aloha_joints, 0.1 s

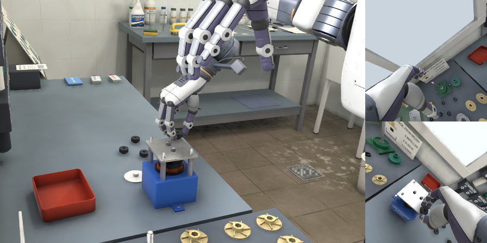R joints 112 62 -127 130 -132 55 -104, 482 -225 139, 0 0 -100, 99 14 0, 18, tips 15 30 124, 25 63 126, 6 64 125, -10 43 56, -22 42 51. L joints 103 35 -73 101 71 -96 62, 572 116 391, 0 0 -100, -100 0 0, 96, tips 15 12 123, 21 -106 124, 4 -106 125, -13 -107 122, -28 -104 102. Torso joints 741. Base. Camera 819 528 505, -39 -84 -38, -92 39 6
[1.799, 0.607, -1.272, 1.756, 1.245, -1.680, 1.080, 1.00, 0.015, 0.012, 0.123, 0.021, -0.106, 0.124, 0.004, -0.106, 0.125, -0.013, -0.107, 0.122, -0.028, -0.104, 0.102, 1.956, 1.082, -2.223, 2.265, -2.300, 0.952, -1.822, 0.19, 0.015, 0.030, 0.124, 0.025, 0.063, 0.126, 0.006, 0.064, 0.125, -0.010, 0.043, 0.056, -0.022, 0.042, 0.051, 0.741, 0.000, 0.000, 0.000]

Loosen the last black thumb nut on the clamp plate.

[1.798, 0.609, -1.271, 1.755, 1.245, -1.678, 1.078, 1.00, 0.015, 0.012, 0.123, 0.021, -0.106, 0.124, 0.004, -0.106, 0.125, -0.013, -0.107, 0.122, -0.028, -0.104, 0.102, 1.858, 0.995, -2.106, 2.276, -2.316, 1.239, -1.485, 0.27, 0.015, 0.026, 0.124, 0.025, 0.068, 0.126, 0.006, 0.069, 0.125, -0.010, 0.043, 0.056, -0.022, 0.042, 0.051, 0.741, 0.000, 0.000, 0.000]
